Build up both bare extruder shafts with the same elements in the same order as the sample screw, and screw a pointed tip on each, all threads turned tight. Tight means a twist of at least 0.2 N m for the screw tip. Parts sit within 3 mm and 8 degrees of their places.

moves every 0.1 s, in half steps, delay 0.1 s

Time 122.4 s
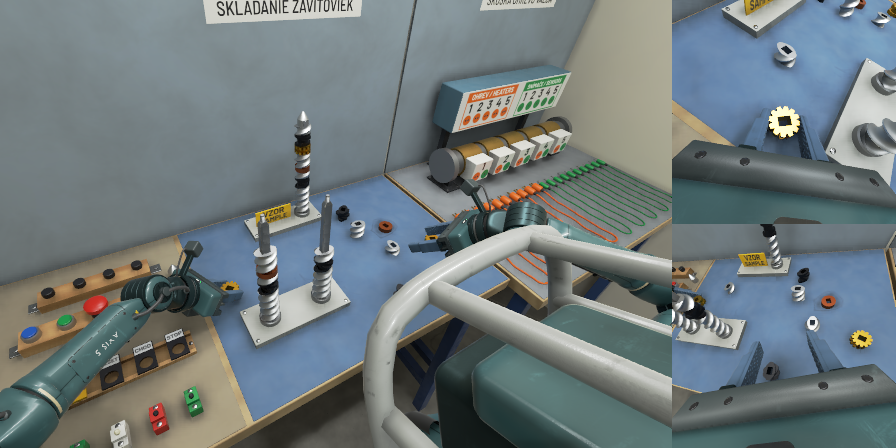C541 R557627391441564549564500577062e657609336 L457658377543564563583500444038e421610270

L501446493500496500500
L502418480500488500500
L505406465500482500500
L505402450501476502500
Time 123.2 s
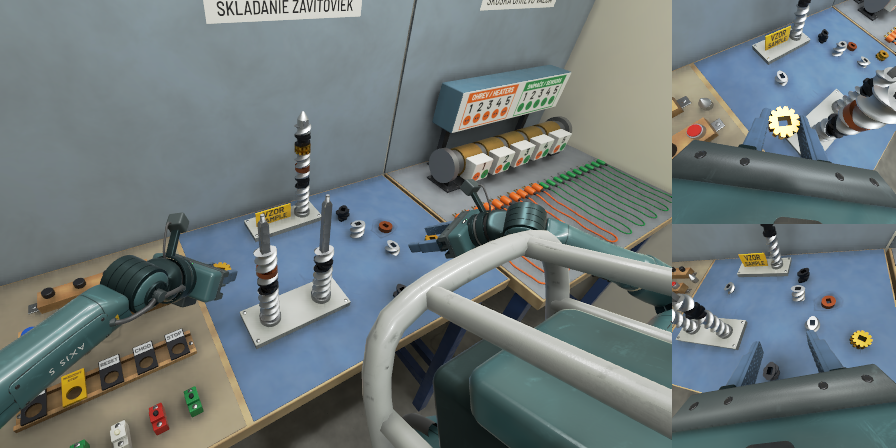C541 R557627391441564549564500577062e657609336 L459625362524564573595500469038e420587253

L526406448500462500500e525430462
L542412455500462500500
L558420461500462500500
L572428470500462500500
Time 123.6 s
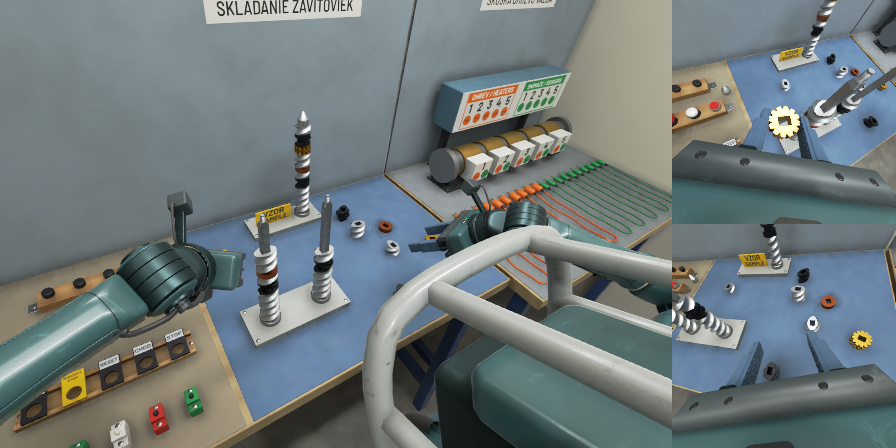C541 R557627391441564549564500577062e657609336 L467607351503564577600500496038e425572244

L578436479500462500500
L567450490500470500500e573424526
L549464497500478500500e560446519
L523480499
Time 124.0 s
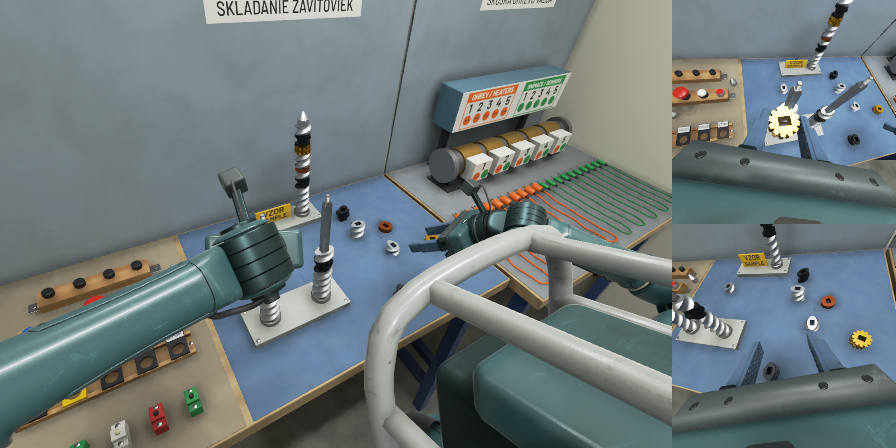C541 R557627391441564549564500577062e657609336 L482594347484564575598501520038e439555248

L509494501
hold
L500500500
L499496503
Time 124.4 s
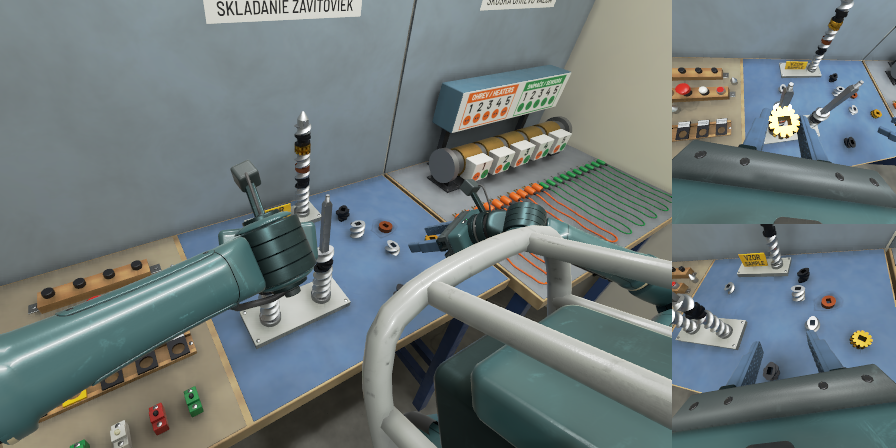C541 R557627391441564549564500577062e657609336 L484593347483564575597500522038e444552250

L496478512
L495460524
L492456538
L490464549
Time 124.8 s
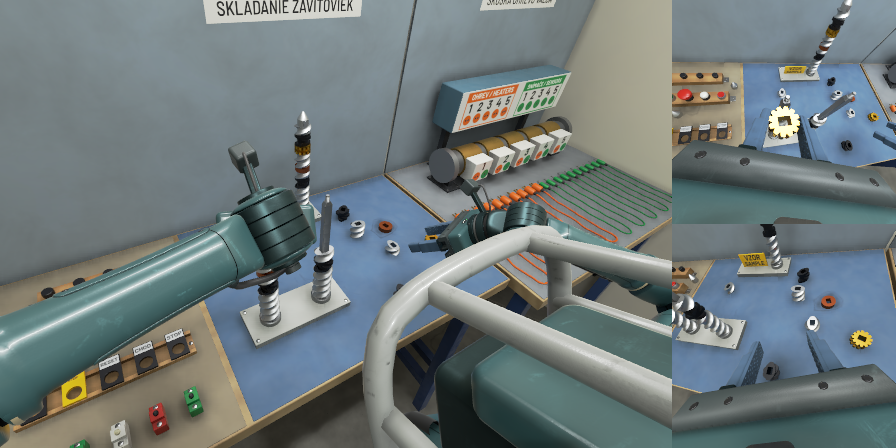C541 R557627391441564549564500577062e657609336 L483587350483564574597500522038e444552251

L490484549
L492502538
L494518522
L499524507e502500504
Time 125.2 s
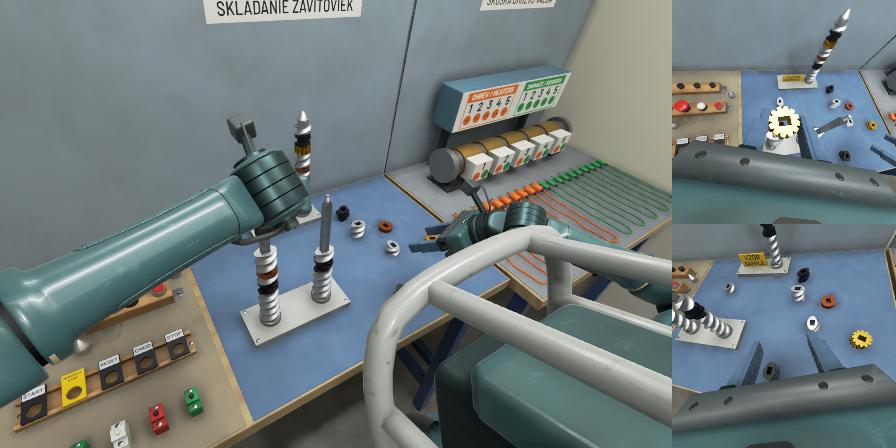C541 R557627391441564549564500577062e657609336 L481586360483564575597500522038e446552258

L500528500
L499528498
L500532500
L500538500
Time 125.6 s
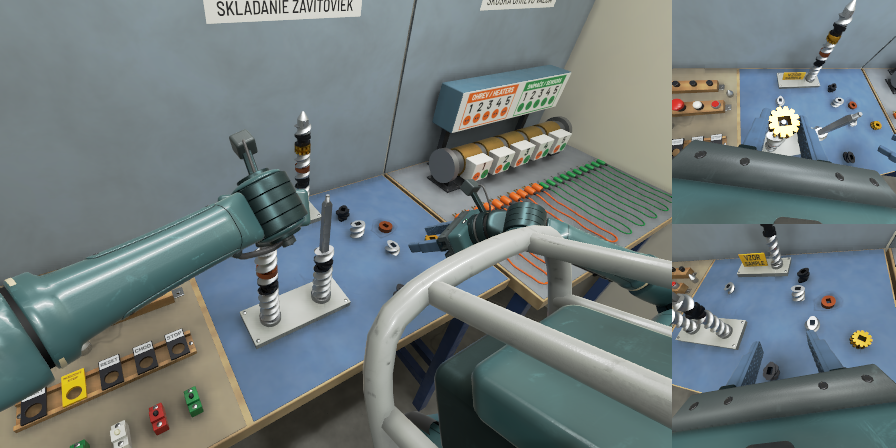C541 R557627391441564549564500577062e657609336 L481591360483564575597500522038e446553258

L500556500
L499568498
L501560497e498506512
L500540500
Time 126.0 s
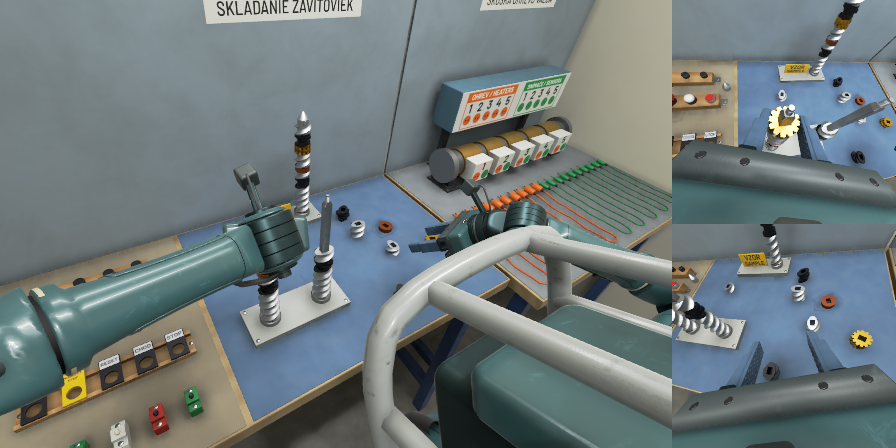C541 R557627391441564549564500577062e657609336 L481603360483564575597500522038e444555261

L500518500
hold
L499502498
hold
L499502498498500501524
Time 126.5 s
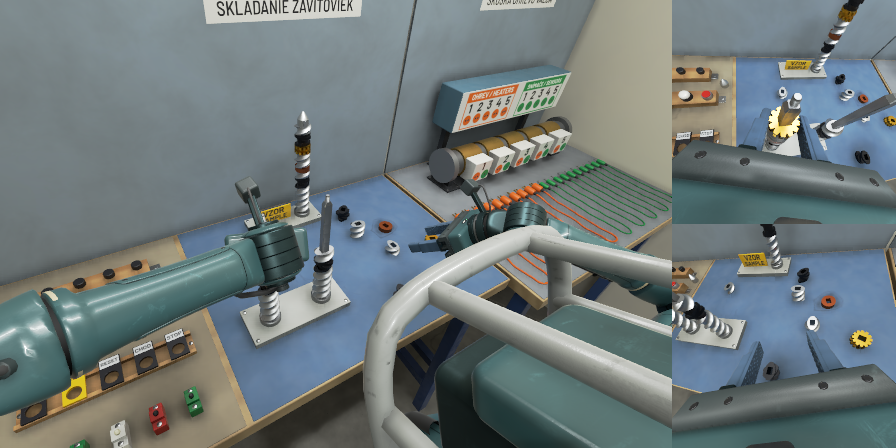C541 R557627391441564549564500577062e657609336 L481607360483564575597500522038e444555262

hold
L500500500
hold
hold
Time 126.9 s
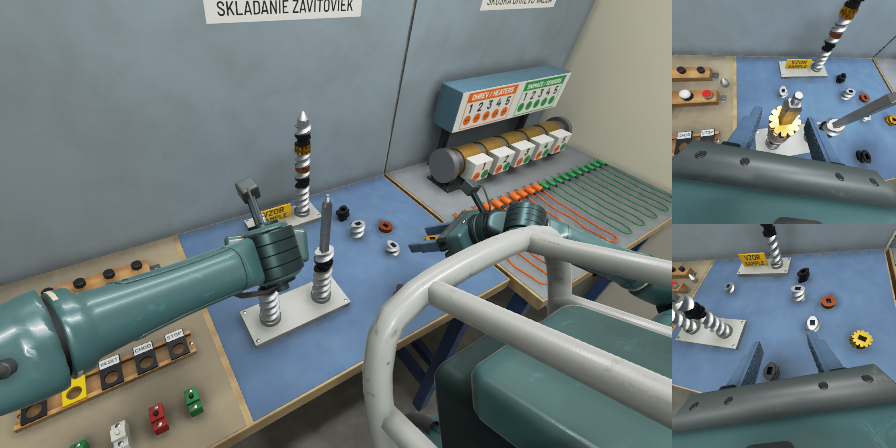C541 R557627391441564549564500577062e657609336 L481607360483565574597500522062e444555262

hold
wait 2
R504478509500496500500 L502492480
R510452520500494500500 L500484457500502500500
R523426525500490500500 L483470438502506499500
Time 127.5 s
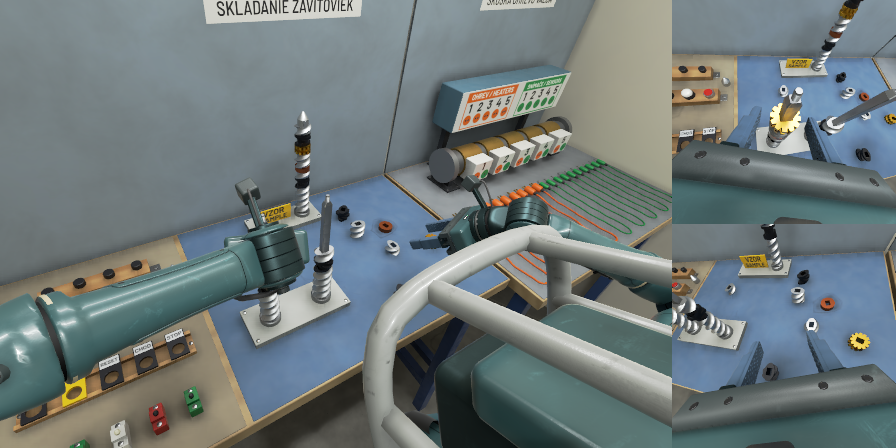C541 R558622393440564548562500578062e657608337 L481605356483565574598501522062e443555258

R533412528500486500500 L464462428500508500500
R534416529500488500500 L446460431499512498500
R527432534 L431460438499514498500e434568413
R504468546499504498500 L421466444497514499500
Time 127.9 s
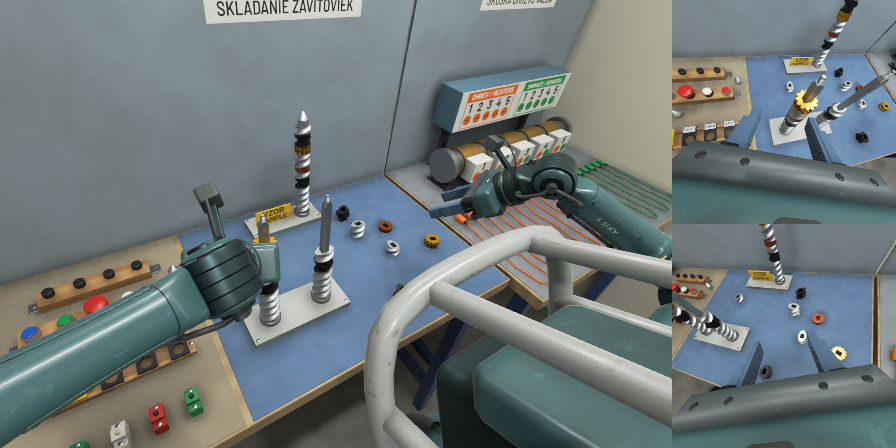C541 R564606398436564543556500583062e656605337 L472598343489564576599500515062e434560244

R482502557499512498500 L416472448498514501500
R468542563500518500500 L415480451500512500500
R461566568501518502500e472474527 L413490447500512500500
R464582565500512500500 L416506444500512500500
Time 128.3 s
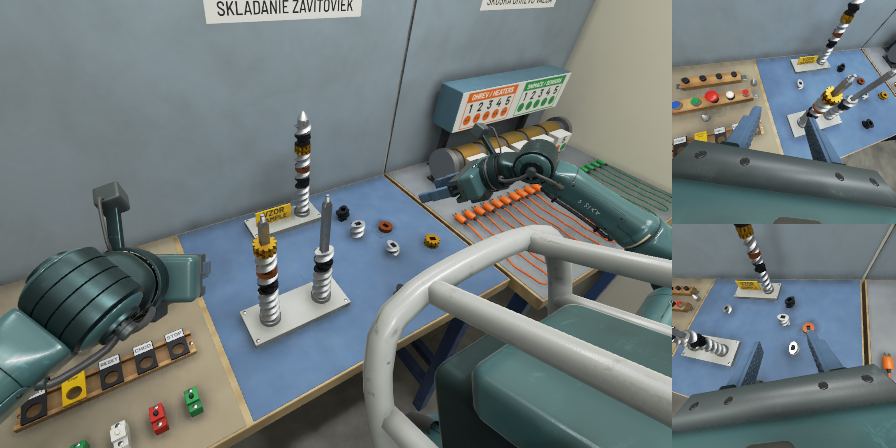C541 R560609410440565548563500578062e652599342 L454592331495564577600500506062e424576227

R469590562502510499500 L418520443500510500500
R475596560 L425540449
R479596560501506502500 L433556458498502501500
R486596560500506500500 L449574480498498501500
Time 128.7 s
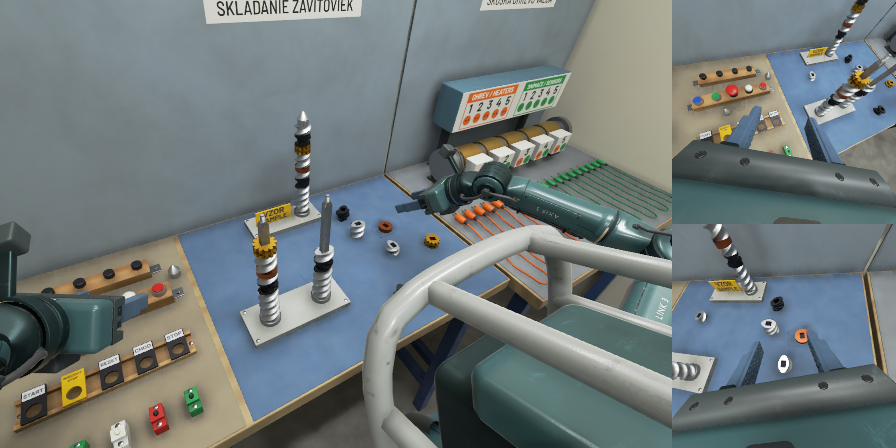C541 R553628424444565551567500574062e645596349 L437598320500564577600500500062e420595214

R489590557500506500500 L462588503500492500500
R494576548500506500500 L477596518500488500500
R497556536 L487594521500486500500
R499528518 L495576513500488500500
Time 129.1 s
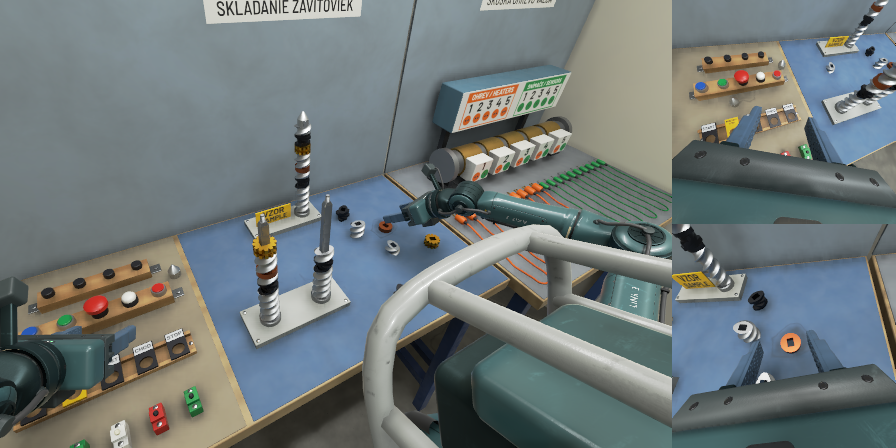C541 R550645435446565553570500571062e637598356 L429617321495564577600500506062e421606208

R500510506 L499554503500492500500
L499528498500496500500
hold
hold
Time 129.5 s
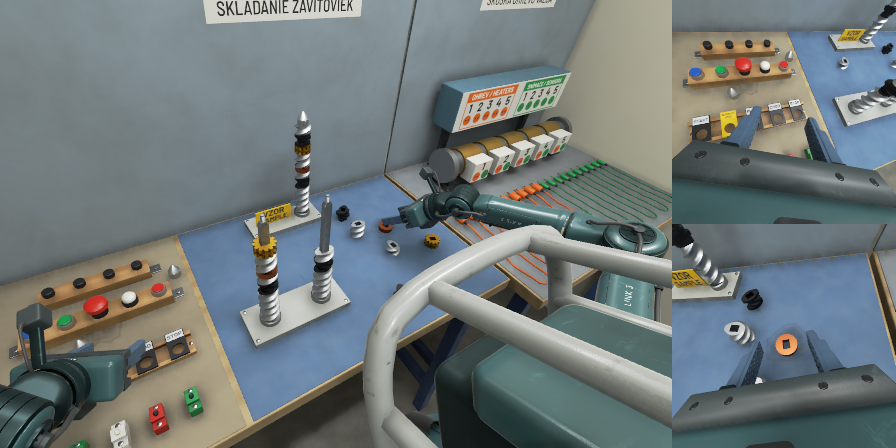C541 R550648437446565554570500571062e635599357 L429627322491564576599500511062e421608207

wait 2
R492512506
R486524512
R484536513
R486540512
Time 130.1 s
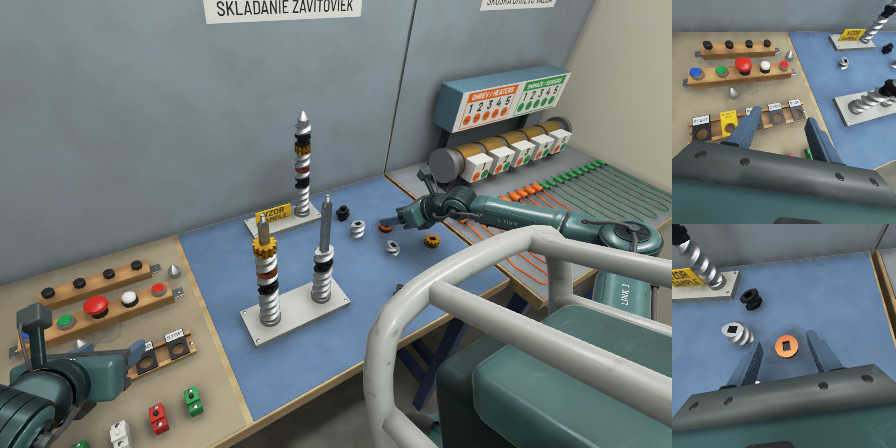C541 R549650438446565554570500571062e633599359 L429627322491564576599500511062e421608207

R492538508
R497528503e497516503
R500514500
hold
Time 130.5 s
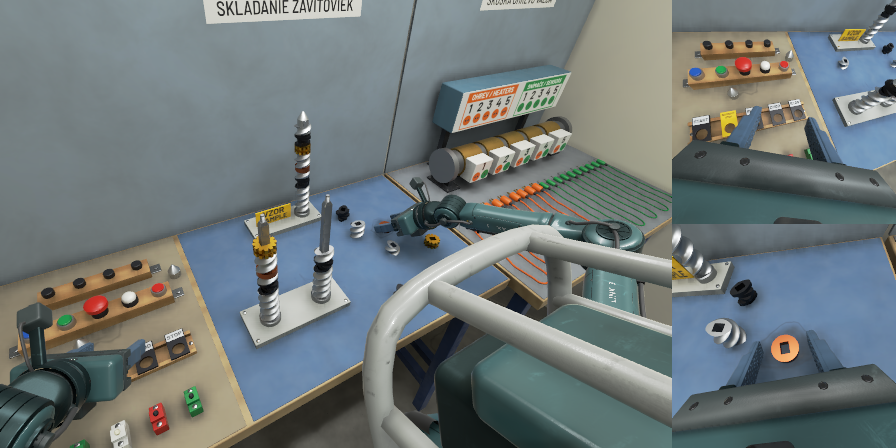C541 R547658440446564554570500571062e630602361 L429627322491564576599500511062e421608208

L500500500
R500498500500500500460
R500500500500500500460
R500500500500500500460
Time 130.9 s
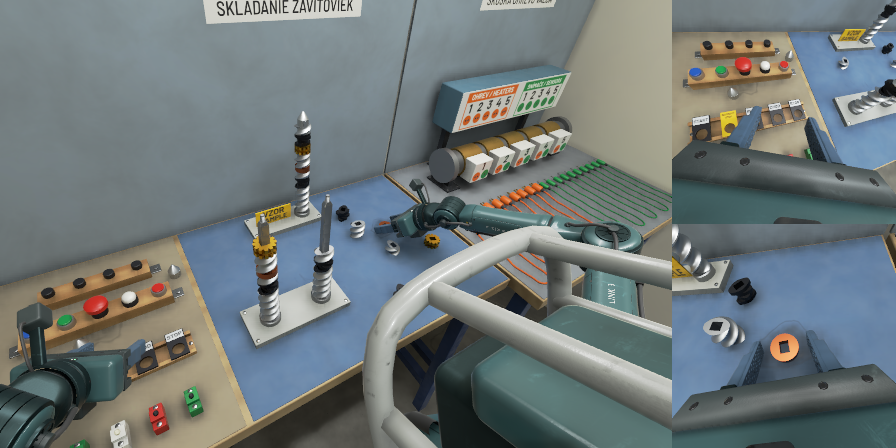C541 R547658440446565554570500571056e630602361 L429626322491564576599500511062e421609208

R500500500500500500460
R500500500500500500460
R500500500500500500490
R500500500500500500490
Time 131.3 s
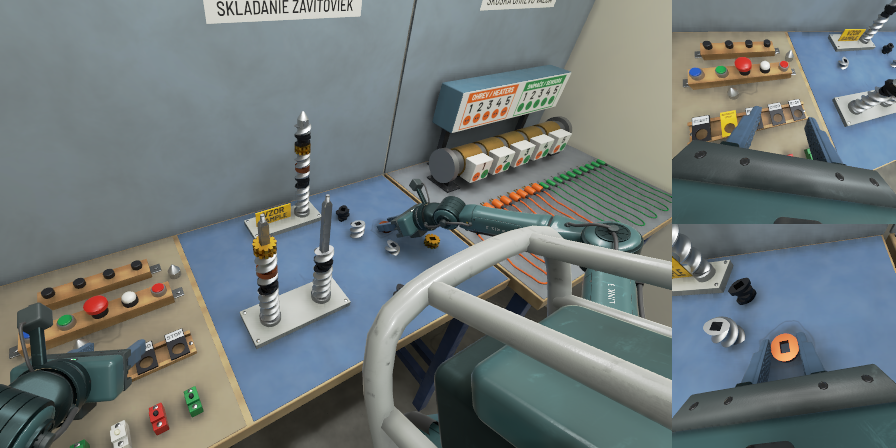C541 R547658440446565554570500571035e630602361 L429627322491564576599500511062e421609208

R500500500500500500490
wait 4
R498476496
R494450492500496500500
R484426476503484501500
R474418459500474500500
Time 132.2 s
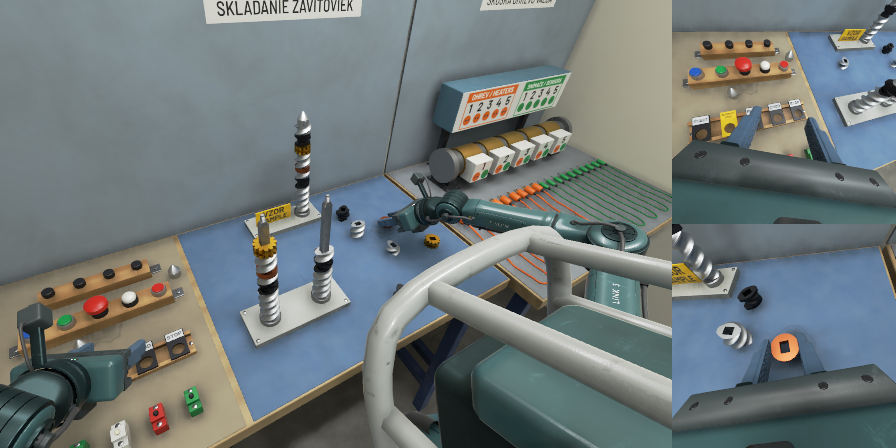C541 R546651438444565552569500573035e631601360 L429627322491564576599500511062e421609208

R466422445500466500500
R462436440500462500500
R464446439500462500500
R465448441501462502500
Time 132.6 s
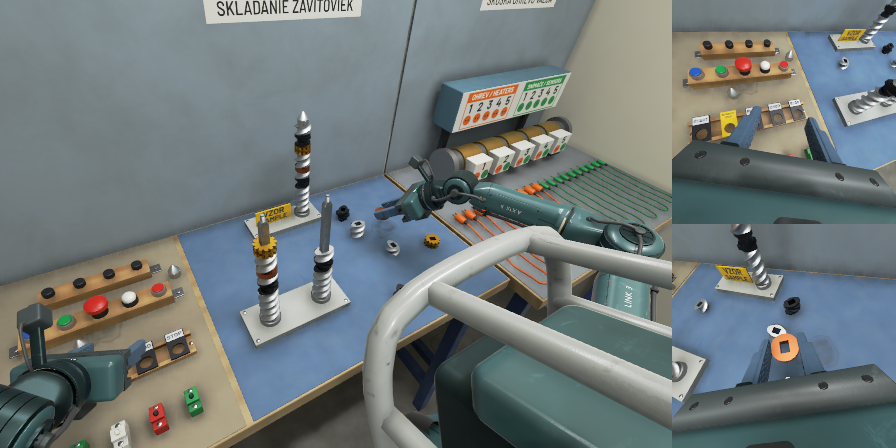C541 R539636427433565537548500587035e634599358 L429627322491564576599500511062e421609208

R465446441501462502500
R467444440498462501500
R468442442498462501500e483482507
R468442442500460500500
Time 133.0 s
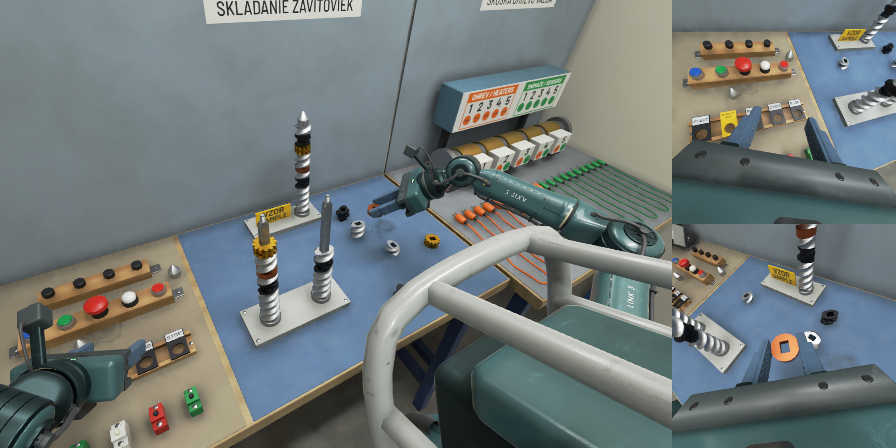C541 R531623412425564514519500598035e632597359 L429626322491564576599500511062e421609208

R470444443500462500500
R470442443500462500500
R469442441500462500500
R469444441500462500500
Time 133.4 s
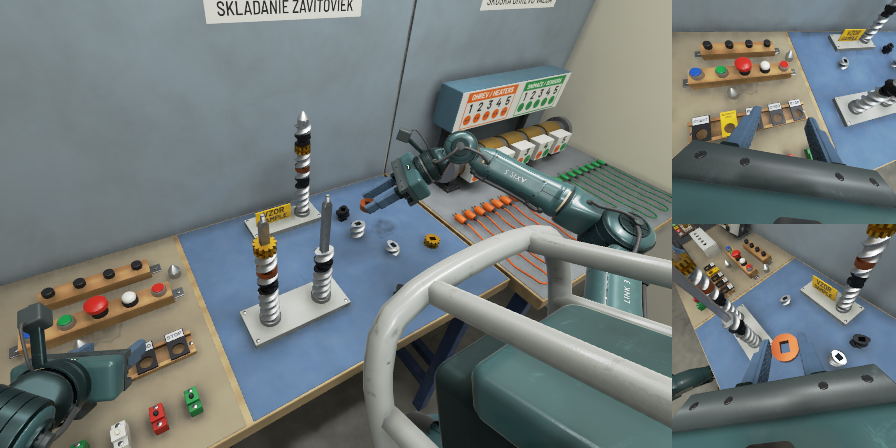C541 R525611399424565493490500600035e626594361 L429627322491564576599500511062e421608208

R470446443500462500500
R471446445500464500500
R473448444498464501500
R473450446499464503500
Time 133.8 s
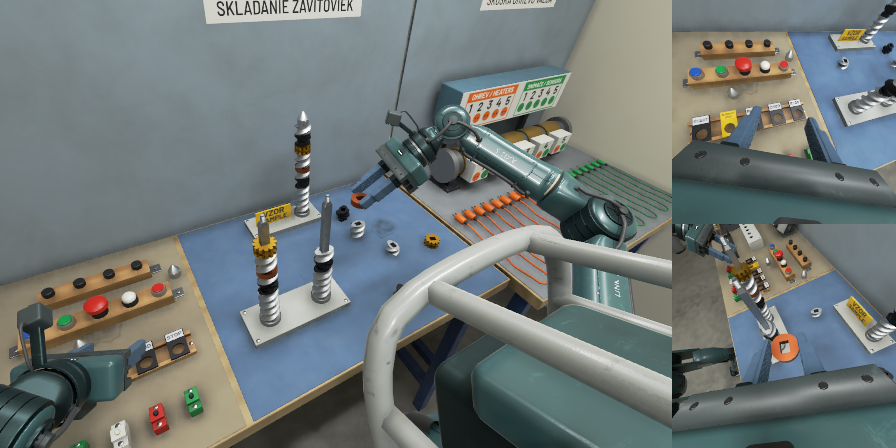C541 R519599387429565472463500593035e617590364 L429627322491564576599500511062e421608208

R477458455501470502500
R484470467500478500500e470480501
R493484483
hold
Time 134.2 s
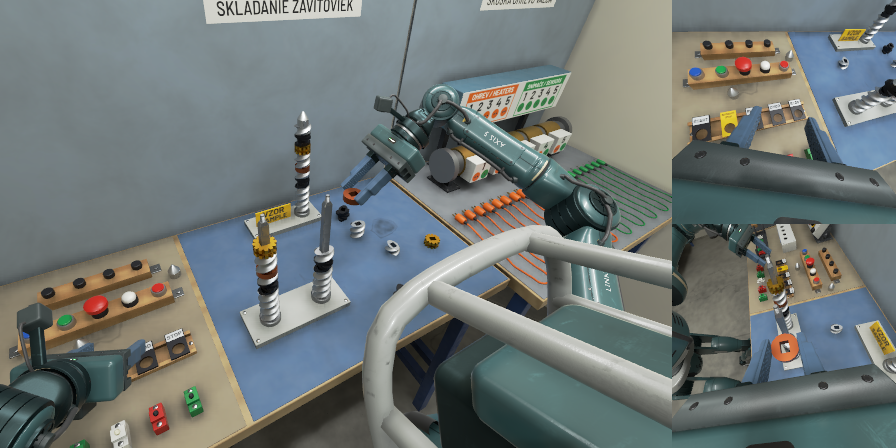C541 R515593380434564460448500586035e611587365 L429627322491564576599500511062e421608208

hold
R501500502500500500500
hold
R495490498
R485472491
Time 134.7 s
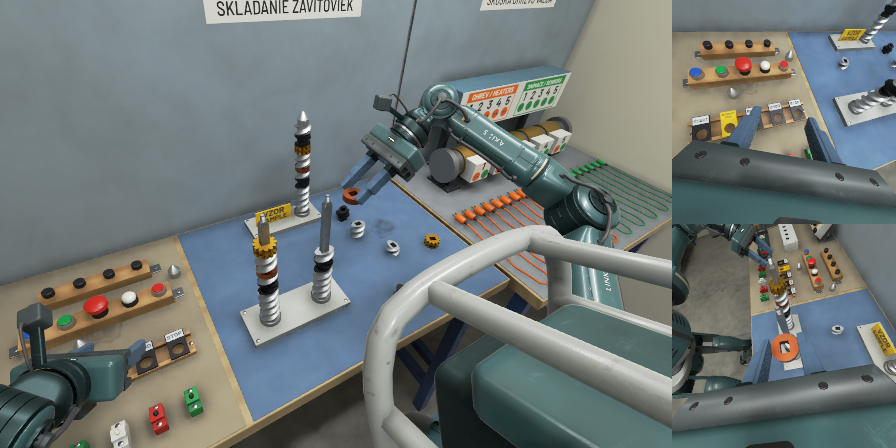C541 R515593380435564460448500586035e611586365 L429627322491564576599500511062e421608208

R474458485500498500500
R463454478
R460468475
R460486475
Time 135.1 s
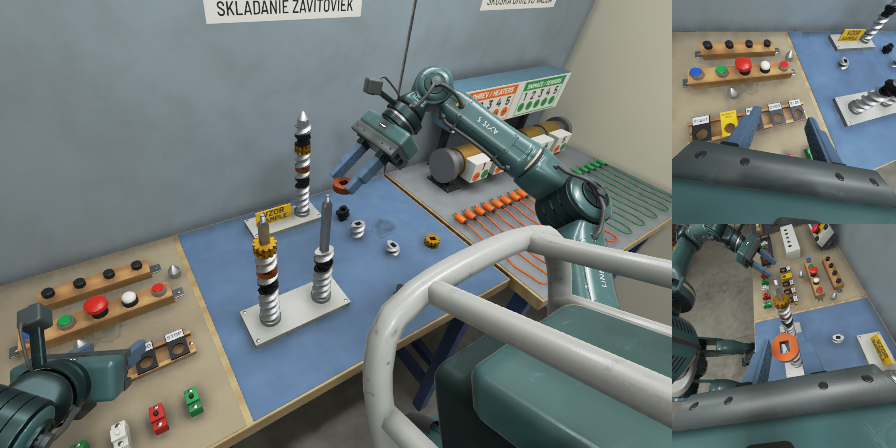C541 R509585376435564459447500585035e605582364 L429627322491564576599500511062e421608208

R469506482
R481518491
R494524496
R499524498
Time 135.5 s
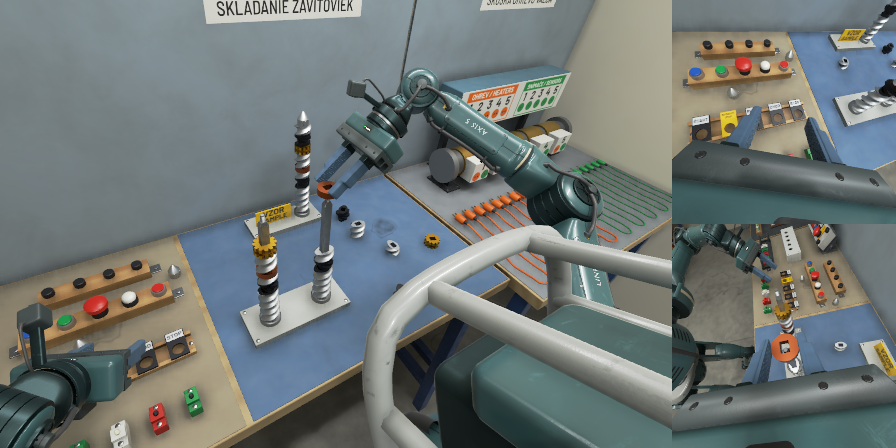C541 R503587373435564460447500585035e602582365 L429627322491564576599500511062e421608208

R500526500
R500526500
R502532499
R502542499e514514503
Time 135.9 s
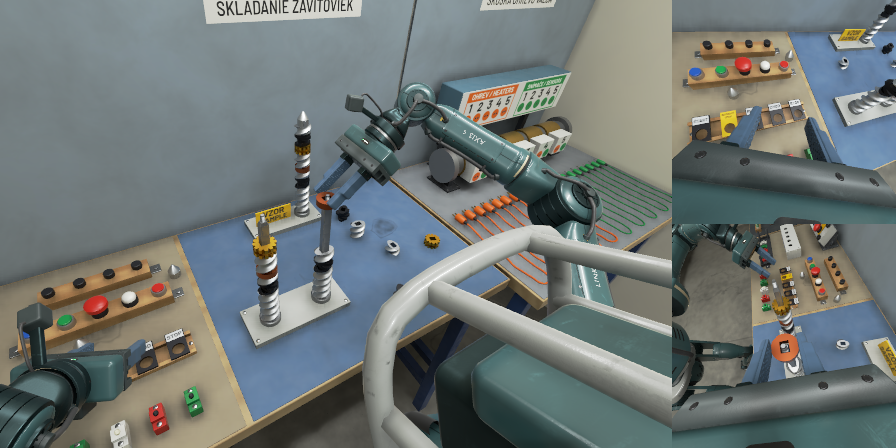C541 R503592373435564460448500585035e603584365 L429627322491564576599500511062e421608208

R500566500e517520504
R500584500
R500592500
R500586500
